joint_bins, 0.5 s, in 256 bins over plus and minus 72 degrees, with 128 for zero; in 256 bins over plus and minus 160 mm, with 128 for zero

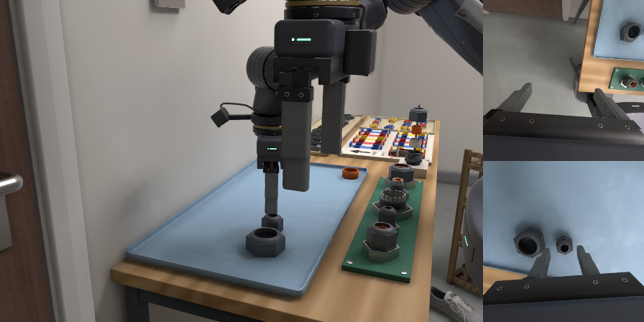R joints -36 64 3 67 -20 63 29, 489 128 882, 0 0 -100, 35 -94 0, 47. L joints -12 -1 -34 100 -20 74 -18, 341 413 1050, 0 0 -100, 0 -100 0, 110. Torso joints 491. Base. Camera 240 806 1164, 39 -88 -28, -91 -41 -1

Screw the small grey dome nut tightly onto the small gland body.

129 131 127 131 127 121 128 108 128 128 128 128 128 128 128 255 128 128 128 128
